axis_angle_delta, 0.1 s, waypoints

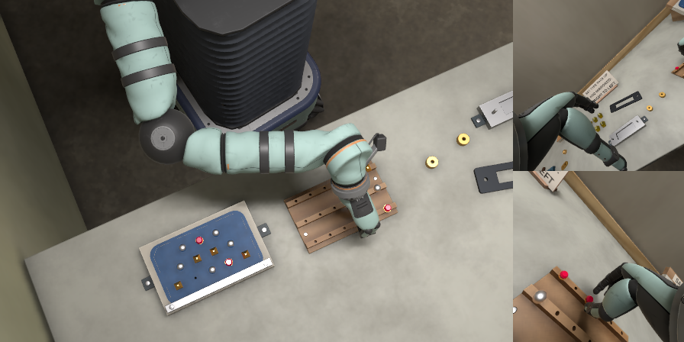R 623 -99 38, 0 0 -100, 99 -16 0, 10, tips 13 23 104, 13 55 106, 6 37 62. L 494 266 295, 0 0 -100, -100 0 0, 81, tips 13 10 103, 18 -89 104, 3 -90 105. Base. Camera 702 -375 1265, -21 13 -97, 54 84 0

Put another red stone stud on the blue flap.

right position: -0.1 0.0 -0.7; rotation: -0.20 -0.92 0.34 0.4; gripper: 0.5; thumb: 0.0 0.3 0.0; index: 0.0 -0.5 0.0; middle: 0.0 0.0 0.0
left position: 0.0 0.0 0.0; rotation: 0.61 -0.79 0.02 0.1
base: 0.0 0.0 0.0
